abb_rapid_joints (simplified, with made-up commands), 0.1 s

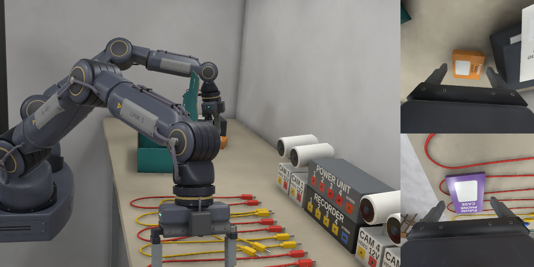R joints 35 40 -34 47 3 67 30, 400 -733 42, 1 -27 -96, 100 5 0, 110. L joints 1 51 14 51 -28 73 -14, 662 183 44, 16 -8 -98, 46 89 0, 95. Torso joints 404. Base. Camera 234 -1405 466, 22 94 -25, 97 -21 7
T_ROB_R: MoveAbsJ [34.9,39.6,-34.3,46.6,3.3,67.4,29.7], v10, fine, tool0;
T_ROB_R: g_MoveTo 110.0;
T_ROB_L: MoveAbsJ [0.6,51.1,14.1,51.2,-28.4,72.9,-13.9], v10, fine, tool0;
T_ROB_L: g_MoveTo 95.3;
Set_torso [403.7];
Set_base [0.0,0.0,0.0];

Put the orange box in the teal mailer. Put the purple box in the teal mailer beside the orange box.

T_ROB_R: MoveAbsJ [35.8,41.3,-33.9,47.5,3.8,64.5,29.7], v150, fine, tool0;
T_ROB_L: MoveAbsJ [1.1,52.4,13.8,52.3,-28.7,70.5,-13.9], v150, fine, tool0;
Set_base [-0.1,0.1,0.0];
